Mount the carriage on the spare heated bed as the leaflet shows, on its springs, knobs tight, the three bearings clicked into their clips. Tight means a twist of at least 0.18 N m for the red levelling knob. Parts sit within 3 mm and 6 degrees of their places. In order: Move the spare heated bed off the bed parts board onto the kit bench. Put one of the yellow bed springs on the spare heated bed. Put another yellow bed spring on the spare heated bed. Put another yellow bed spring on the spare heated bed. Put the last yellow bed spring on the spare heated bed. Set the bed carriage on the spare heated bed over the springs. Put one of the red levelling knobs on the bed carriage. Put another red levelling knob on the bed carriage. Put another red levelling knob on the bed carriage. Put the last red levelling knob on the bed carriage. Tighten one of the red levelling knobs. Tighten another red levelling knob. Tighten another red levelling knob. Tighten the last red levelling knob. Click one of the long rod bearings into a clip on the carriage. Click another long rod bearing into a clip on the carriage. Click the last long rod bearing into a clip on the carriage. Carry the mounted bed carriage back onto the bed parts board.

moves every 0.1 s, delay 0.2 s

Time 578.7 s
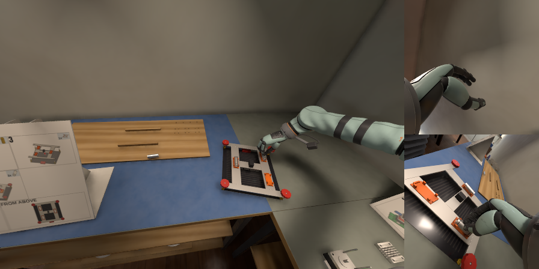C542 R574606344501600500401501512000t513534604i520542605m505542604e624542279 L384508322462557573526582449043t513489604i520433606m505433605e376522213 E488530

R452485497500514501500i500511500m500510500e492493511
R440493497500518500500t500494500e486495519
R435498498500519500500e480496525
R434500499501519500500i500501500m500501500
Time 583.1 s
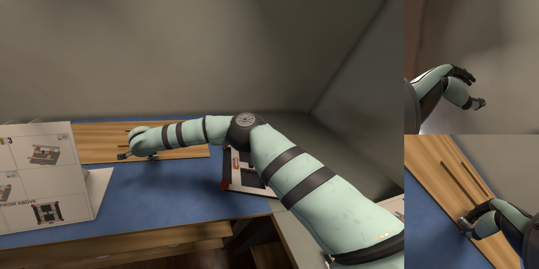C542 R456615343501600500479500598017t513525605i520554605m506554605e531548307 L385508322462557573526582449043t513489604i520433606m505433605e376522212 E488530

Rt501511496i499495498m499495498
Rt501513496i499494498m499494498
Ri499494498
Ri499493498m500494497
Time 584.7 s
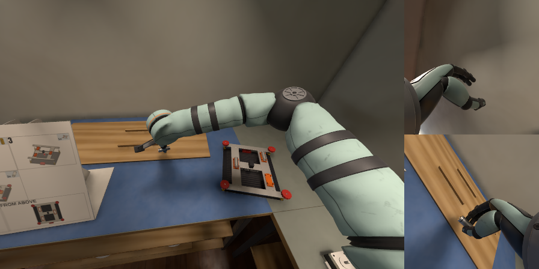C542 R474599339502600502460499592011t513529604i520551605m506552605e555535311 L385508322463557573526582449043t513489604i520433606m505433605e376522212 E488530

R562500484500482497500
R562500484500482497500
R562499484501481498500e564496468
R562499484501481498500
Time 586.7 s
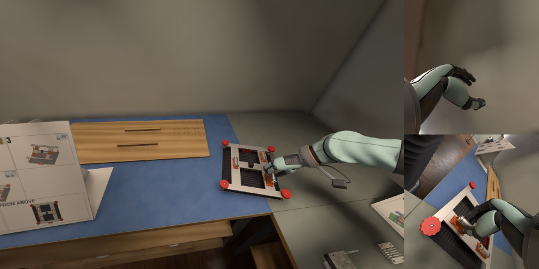C542 R571603315503599516401501515011t513528604i520551605m506552605e631529253 L384508322462557573526582449043t513489604i520433606m505433605e375522213 E488530

R499506501501499500500
R500506500
R500505499
R500504498
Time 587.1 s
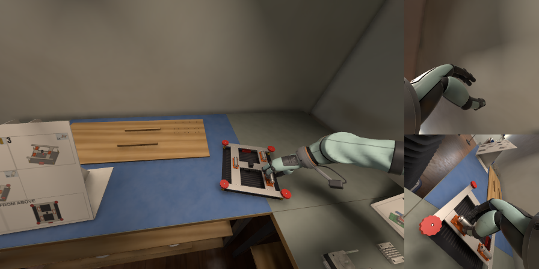C542 R571605316503599516401501513011t513528604i520551605m506552605e631529255 L384508322462557573526582449043t513489604i520433606m505433605e375522213 E488530

R500502497
R500501497499500500500
R500500498495500501500
R501500500491500501500
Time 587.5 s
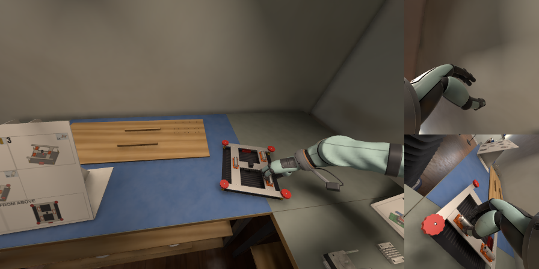C542 R570607316503599516401501513011t513529604i520552605m506552605e631530256 L384508322462557573526582449043t513489604i520433606m505433605e375522213 E488530

R501501501490500501500
R501501501491500501500
hold
R500499499
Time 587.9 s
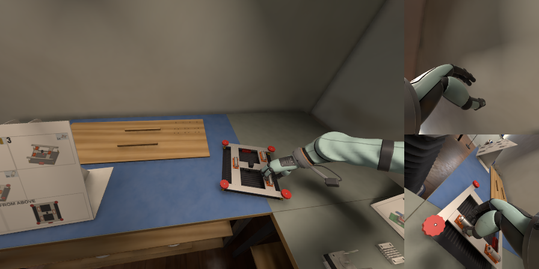C542 R571608316501600505401501513010t513529604i520552605m506552605e630530260 L384508322462557573526582449043t513489604i520433606m505433605e376522213 E488530

R500499499500500500500
hold
Rt500508497i500495498m500496498
Rt500503499i500498499m500498499
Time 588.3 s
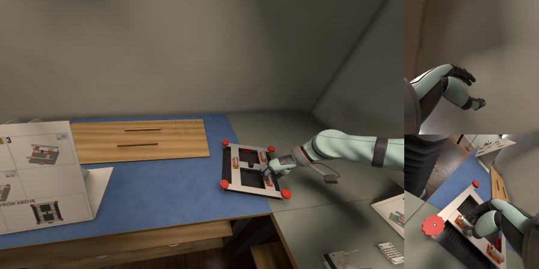C542 R570609316501600501401501513010t513529604i520552605m506552605e630531261 L384508322462557573526582449043t513489604i520433606m505433605e375522213 E488530

Rt500499500i500501500m500501500
Rt500499500i499502500
Rt500498500i500502500m500502500
Rt500498500i500502500m500503500
Rt500498500i500502500m500503500
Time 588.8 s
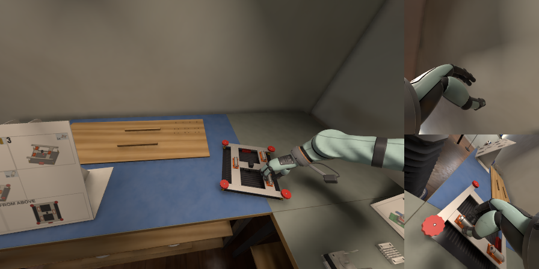C542 R570609316501600501401501513014t512527604i520554605m506553605e630531261 L384508322462557573526582449043t513489604i520433606m505433605e375522213 E488530

Rt500497500i500501500m500502500
Ri500501500
Rt500498500
hold
R500498499
R500496499499500500500
R500492499
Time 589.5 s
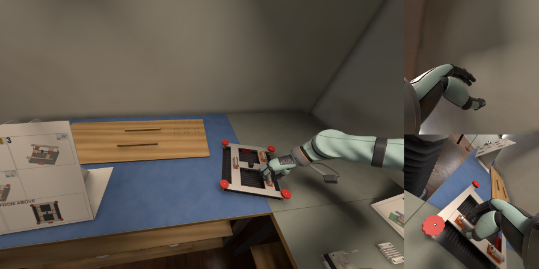C542 R570609316501600501401501513020t512523604i520556605m506556605e630531261 L384508322462557573526582449043t513489604i520433606m505433605e375522213 E488530

R500489499
R500488499
R500490499
R500494499
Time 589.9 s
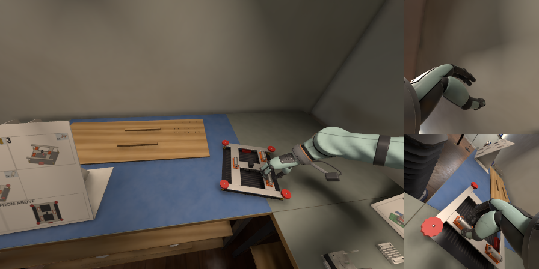C542 R571606316501600500401501513020t512523604i520556605m506556605e630530261 L384508322462557573526582449043t513489604i520433606m505433605e375522213 E488530

hold
hold
hold
hold
hold
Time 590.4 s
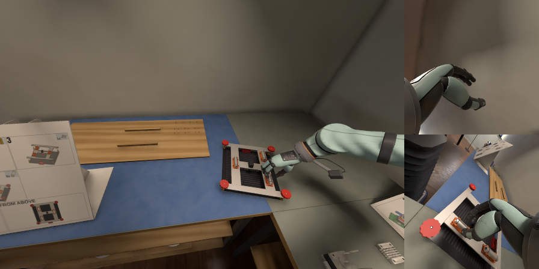C542 R571604316501600500401501513020t512523604i520556605m506556605e630530260 L384508322462557573526582449043t513489604i520433606m505433605e375522213 E488530

R499499498
hold
R499498499
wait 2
R500500499t500502500i500498500m500498500
Rt500504500i500496500m500496500
R501500499m500496500
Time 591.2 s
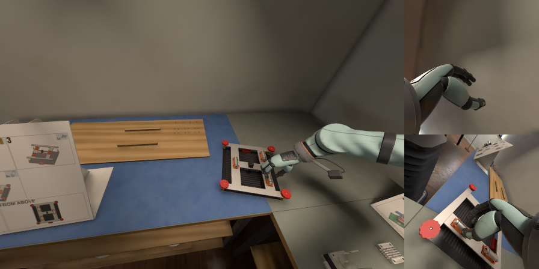C542 R570604316501600500401501513020t512523604i520556605m506556605e630530260 L384508322462557573526582449043t513489604i520433606m505433605e375522213 E488530

Rt500504500i500496500m500496500
R500500499t500504500i500496500m500496500
Ri500496500m500496500
R500501499t500504500i500496500m500495500
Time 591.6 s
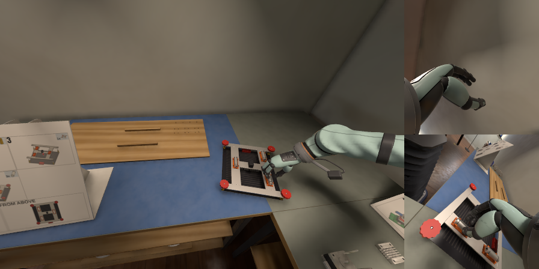C542 R570604316501600500401501513013t512527604i520552605m506552605e630530260 L384508322462557573526582449043t513489604i520433606m505433605e375522213 E488530

R500503499t500504500i500496500m500495500
R500504499i500495500m500495500
R500505499t500504500i500495500m500497500
R501507499t500504500i500496500m500501500
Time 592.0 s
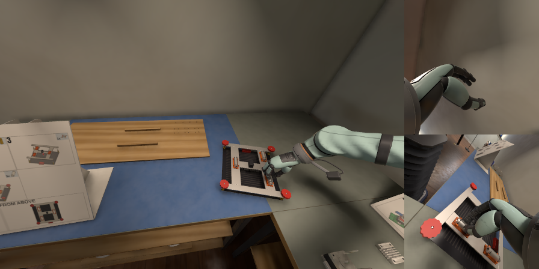C542 R570606316501600500401501513003t512531604i520547605m506547605e630530261 L384508322462557573526582449043t513489604i520433606m505433605e375522213 E488530

R502509499t500505500i500497500
R502510499t501506498i499498499m500499500
R502510499t501507497i499497498m500498500
hold
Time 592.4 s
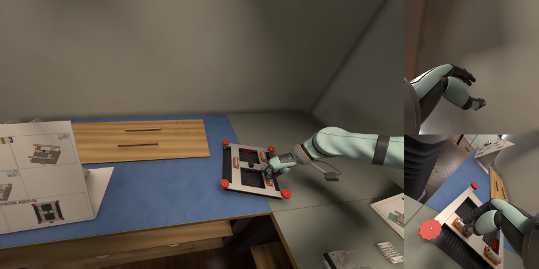C542 R570606316501600500401501513000t512533605i520543606m506545604e630531262 L384508322463557573527582449043t513489604i520433606m505433605e376522214 E488530

hold
hold
hold
R503502499t501505499i499500500m500500501
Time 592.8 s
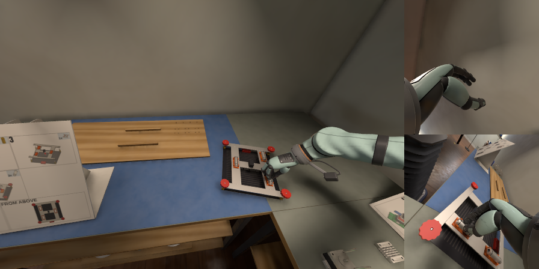C542 R570607317501600501401501513000t512532604i520543605m506544604e630531262 L384508322463557573527582449043t513489604i520433606m505433605e376522214 E488530

R502493499t501496500i501508501m500508502
R500479499t501485500i501517501m500515501
R494467498499502500500t500481500i500517500m500518500
R475471495495508498500t500485500i500514500
R456482495490514496500
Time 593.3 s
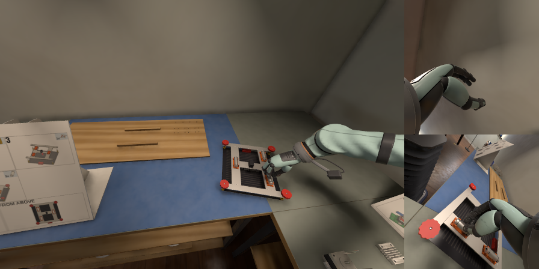C542 R570602315501600500401501513009t513529604i520550606m506551605e630530259 L384508322462557573526582449043t513489604i520433606m505433605e375522212 E488530

R445492496488517496500i500504500e484498539
R441497496487519497500
R441498495487519498500
R441499493487520500500
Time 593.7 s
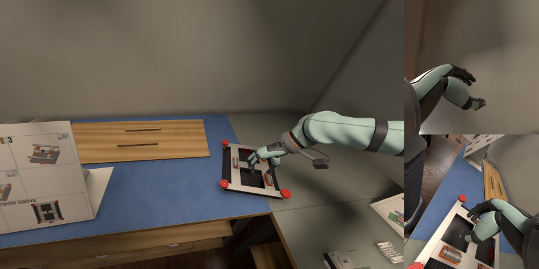C542 R553595314504599487405508530037t512515604i520564606m506564605e626529269 L384508322462557573526582449043t513489604i520433606m505433605e375522213 E488530

R441499493487521501500e461495543
R441499493486521501500e456491540
R442499494486521502500
R442500494487521503500
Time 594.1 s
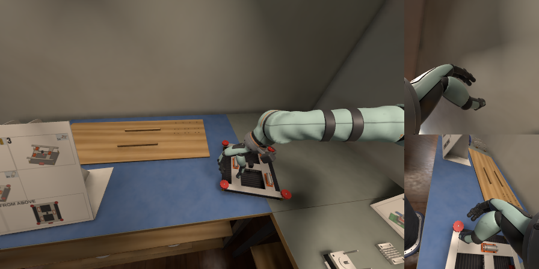C542 R527594311499594466418519554038t512514604i520564606m506564605e612527288 L384508322462557573526582449043t513489604i520433606m505433605e375522212 E488530

R443500494488522504500
R443500493488522505500
R443499493488523506500e449492516
R443499493488523506500e447492512
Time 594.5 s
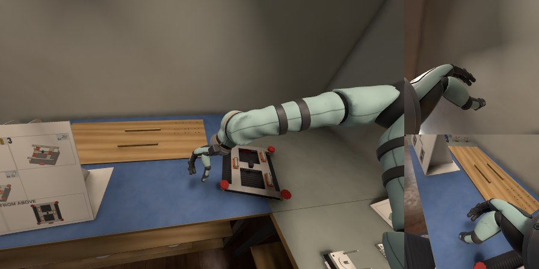C542 R501594308483585450438531572038t512514604i520564606m506564605e592524302 L384508322462557573526582449043t513489604i520433606m505433605e376522212 E488530

R443500493489523507500e448496509
R444500493490524508500e450499506
R445499492490523508500
R447499492491521508500
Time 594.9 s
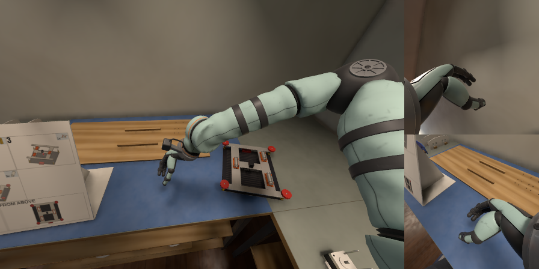C542 R475594305459573445461541583038t512514604i520564606m506564605e569521307 L384508321462557573526582449043t513489604i520433606m505433605e376522212 E488530

R451499493494516506500
R456499494497511504500
R462499494499506503500
R468499494500503502500
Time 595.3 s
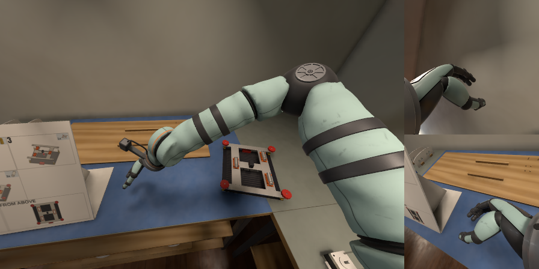C542 R450594302437561451482550585038t512514604i520564606m506564605e549524308 L384508321462557573526582449043t513489604i520433606m505433605e376522212 E488530

R475499496
R482498497
R491498498
hold
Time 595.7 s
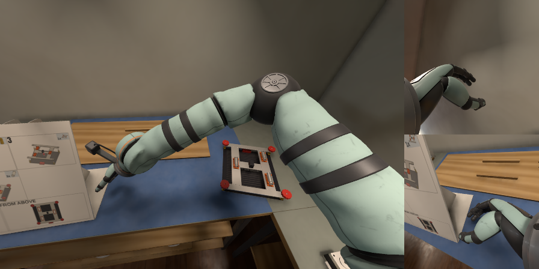C542 R435594300433559454486551585038t512514604i520564606m506564605e536527306 L385508322462557573527582449043t513489604i520433606m505433605e376522213 E488530

hold
hold
hold
hold
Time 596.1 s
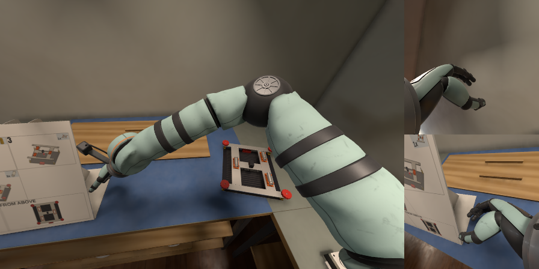C542 R433594300433558454486550585038t512514604i520564606m506564605e534528305 L385508322462557573526582449043t513489604i520433606m505433605e376522213 E488530

R502499500
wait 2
R502498499
hold
R500498498t500504500i500497500m500498500
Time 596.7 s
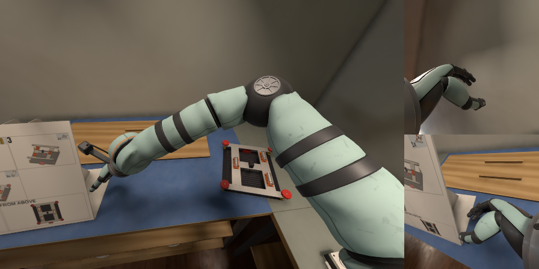C542 R433594300433558454486550585038t512514604i520564606m506564605e534528305 L385508322462557573526582449043t513489604i520433606m505433605e376522212 E488530

R495498496t500506500i500494500m500495500
R489498495
R484498495t500504500m500495500e483502493
R483498494t500504500i500497500m500499500
R484498495t500501500i500499500m500499500
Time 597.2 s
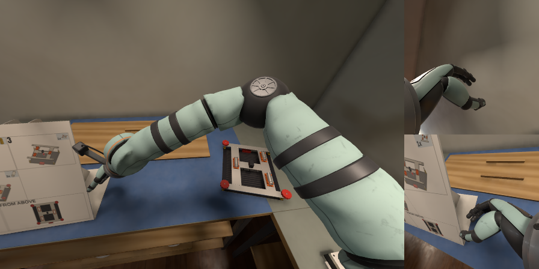C542 R430594299433558454486550585029t513519604i520560606m506561605e531528304 L385508322462557573526582449043t513489604i520433606m505433605e376522212 E488530

R487498496t500503499i500497499m500498499
R494498498t500499500i500501500m500499500
R499498499i500501500
hold
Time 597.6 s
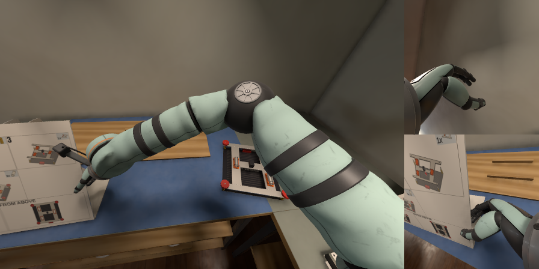C542 R423593297433559454486550585024t513522604i520557605m506558605e525529301 L385508321462557573526582449043t513489604i520433606m505433605e376522213 E488530

hold
Rt500502500i500497500m500498500
Rt500504500i500495500m500495500
Rt500504500i500495500
Rt500504500i500495500m500495500
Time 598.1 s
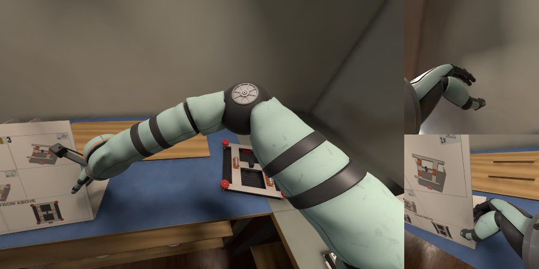C542 R422593297433558454486550585023t513521604i520557605m506557605e524529301 L385508321462557573526582449043t513489604i520433606m505433605e376522213 E488530

Rt500504500i500495500m500495500
Ri500495500m500495500
Rt500504500i500494500m500495500
Rt500504500i500494500m500495500
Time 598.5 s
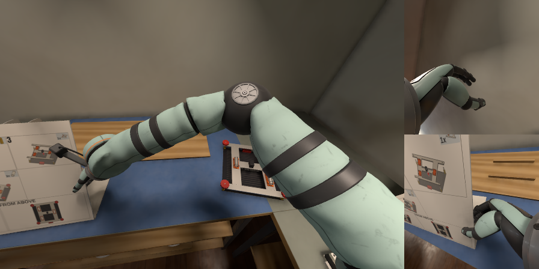C542 R422593297433558454486550585012t513526604i520550606m506551605e524529301 L385508321462557573526582449043t513489604i520433606m505433605e376522213 E488530

Rt500504500i500494500m500495500
Rt500504500i500500499m500495500
Rt500504500m500496500
Rt500501500i499499499m499499499
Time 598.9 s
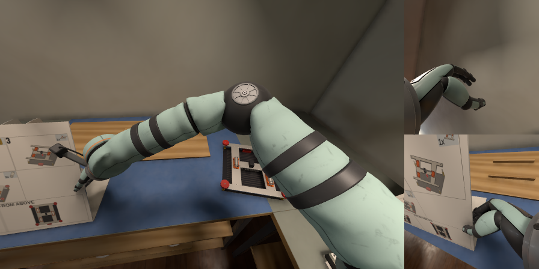C542 R422593297433558454486550585002t513530604i521545606m506545606e524530301 L385508321462557573526582449043t513489604i520433606m505433605e376522212 E488530

Rt501510496i498491498m499494497
Rt502520491i497486496m498489494
Rt503527486i496484493m498486491
hold
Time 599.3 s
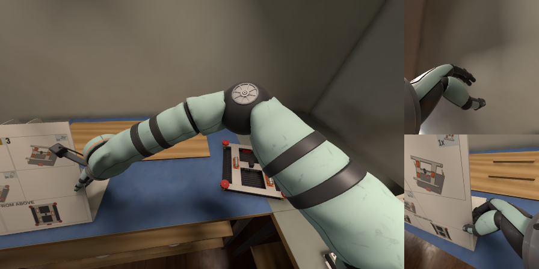C542 R422593297433558454486550585000t513532604i520544606m505544605e524529301 L385508321462557573526582449043t513489604i520433606m505433605e376522212 E488530

Rt504527486i495485493
Rm499488493
hold
hold
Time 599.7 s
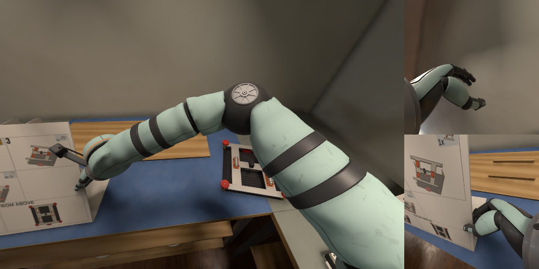C542 R422593297433558454486550585000t513533604i520542605m506542605e524529301 L385508321462557573526582449043t513489604i520433606m505433605e376522212 E488530

R502499499
hold
R503499499
R505499499
R506499499
R507499499
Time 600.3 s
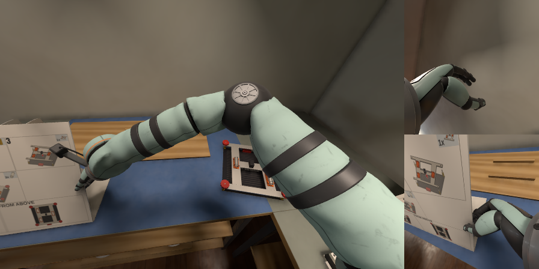C542 R422593297433558454486550585000t513533604i519542606m504543605e524529301 L385508321462557573526582449043t513489604i520433606m505433605e376522213 E488530

R508499499
R509499499
R510498499
R511498499
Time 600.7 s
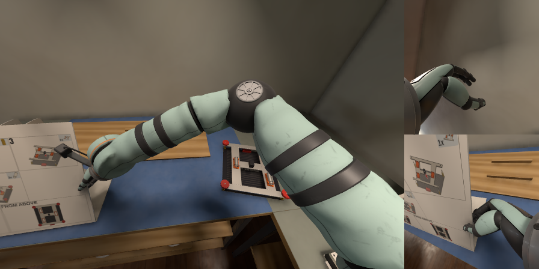C542 R425593297433558454486550585000t513533604i519542606m504543605e526529302 L385508322462557573526582449043t513489604i520433606m505433605e376522213 E488530

R511499499
R510499499t503526486i496484492
R510499498
R510499498
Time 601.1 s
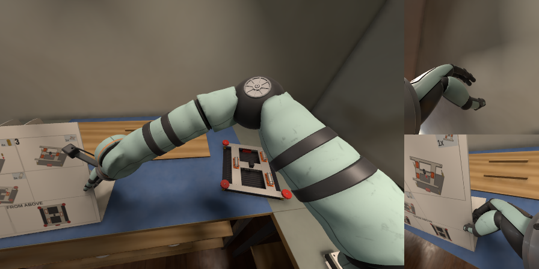C542 R428593297433558454486550585000t513533604i519542606m504543605e530528303 L385508321462557573526582449043t513489604i520433606m505433605e376522213 E488530

R510498499
R509498499
R508499499
R507498499
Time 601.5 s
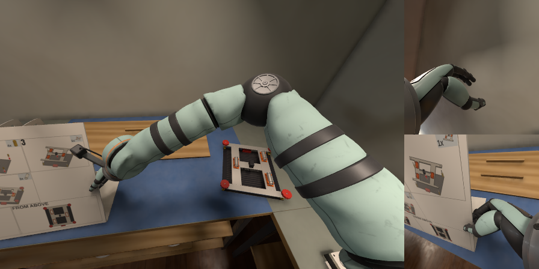C542 R432593297433558454486550585000t512532604i519542605m504542605e533527304 L385508321462557573526582449043t513489604i520433606m505433605e376522213 E488530

R506498499
R505499499
hold
R502498499
